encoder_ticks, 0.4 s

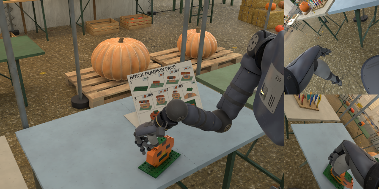R joints 19 -1 -37 109 -21 -104 51, 494 -51 994, 0 0 -100, 93 -37 0, 0, tips 21 44 80, 17 48 124, 6 43 74, -10 40 67, -22 39 60. L joints -60 6 5 136 5 -43 6, 185 249 865, -6 -2 -100, -100 -6 6, 96, tips 15 12 123, 21 -106 124, 4 -106 125, -13 -107 122, -28 -104 102. Torso joints 839. Base. Camera 489 768 1676, 2 -88 -48, -100 -3 2
2266,2037,1622,3283,1808,869,2624,0,21,44,80,17,48,124,6,43,74,-10,40,67,-22,39,60,1364,2116,2109,3597,2110,1560,2115,96,15,12,123,21,-106,124,4,-106,125,-13,-107,122,-28,-104,102,839,0,0,2048

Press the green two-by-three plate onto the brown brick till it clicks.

2324,2031,1569,3221,1845,874,2677,0,21,44,80,17,47,125,6,43,74,-10,40,66,-22,38,61,1363,2116,2110,3599,2110,1559,2115,96,15,12,123,21,-106,124,4,-106,125,-13,-107,122,-28,-104,102,839,0,0,2048
